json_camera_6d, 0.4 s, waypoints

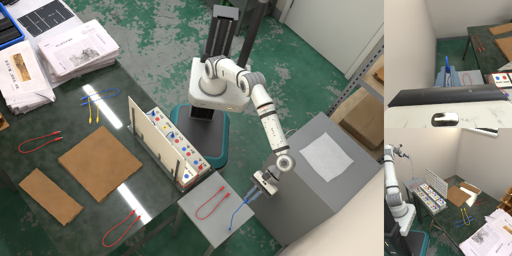R 237 302 1588, -66 71 26, -64 -70 31, 11. Base. Camera 1888, 10 -49 -87
{"arm": {"position": [0.237, 0.302, 1.588], "rotation": [-0.403, -0.042, -0.914, -0.639, -0.702, 0.314], "gripper": 0.011}, "base": [0.000, 0.000, 0.000]}

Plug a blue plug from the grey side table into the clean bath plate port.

{"arm": {"position": [0.238, 0.303, 1.588], "rotation": [-0.400, -0.043, -0.915, -0.641, -0.701, 0.313], "gripper": 0.000}, "base": [0.000, 0.000, 0.000]}
